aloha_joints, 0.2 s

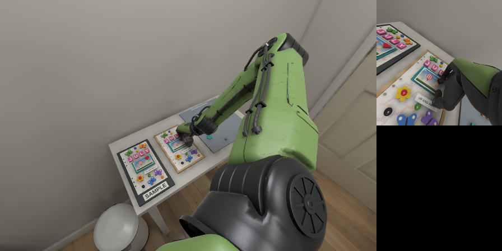R joints -56 106 116 -30 120, 394 -397 13, -1 8 -100, 97 -23 -3, 11, tips 17 28 106, 18 66 108, 6 43 74, -10 40 66. Torso joints 684. Base. Head -51 48. Camera 99 -62 629, 42 -52 -75, -78 -63 0
[-0.976, 1.845, 2.022, -0.531, 2.086, 0.12, 0.017, 0.028, 0.106, 0.018, 0.066, 0.108, 0.006, 0.043, 0.074, -0.010, 0.040, 0.066, 0.684, 0.000, 0.000, 0.000, -0.893, 0.841]

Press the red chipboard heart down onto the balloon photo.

[-0.981, 1.853, 2.014, -0.516, 2.097, 0.12, 0.017, 0.028, 0.106, 0.018, 0.066, 0.108, 0.006, 0.043, 0.074, -0.010, 0.041, 0.065, 0.684, 0.000, 0.000, 0.000, -0.891, 0.841]
